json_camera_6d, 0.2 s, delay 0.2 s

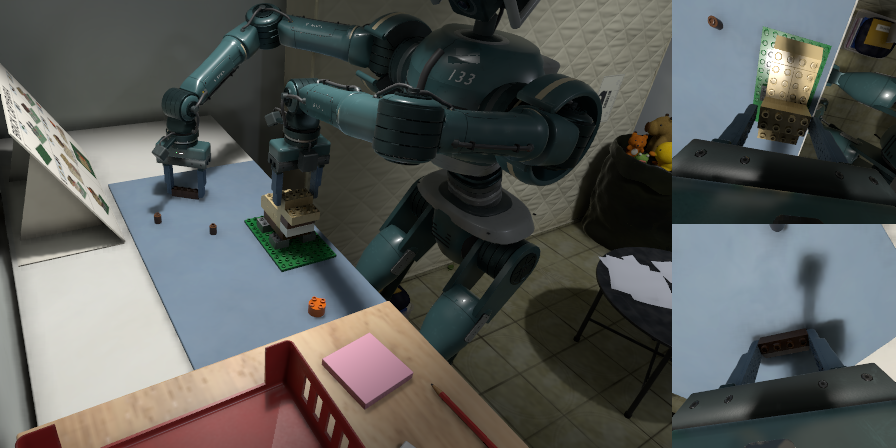R -352 -81 1200, -11 83 55, -99 -14 2, 62. L -82 -59 1034, -12 82 56, 85 -20 49, 72. Base. Camera 659, 11 -83 -55
{"right": {"position": [-0.352, -0.081, 1.200], "rotation": [-0.090, 0.547, -0.832, -0.990, -0.138, 0.016], "gripper": 0.062}, "left": {"position": [-0.082, -0.059, 1.034], "rotation": [-0.512, -0.537, 0.671, 0.850, -0.204, 0.485], "gripper": 0.072}, "base": [0.000, 0.000, 0.000]}

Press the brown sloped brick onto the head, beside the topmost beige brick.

{"right": {"position": [-0.335, -0.107, 1.173], "rotation": [0.261, 0.556, -0.789, -0.960, 0.065, -0.272], "gripper": 0.053}, "left": {"position": [-0.073, -0.074, 0.995], "rotation": [-0.575, -0.519, 0.633, 0.809, -0.243, 0.536], "gripper": 0.072}, "base": [0.000, 0.000, 0.000]}
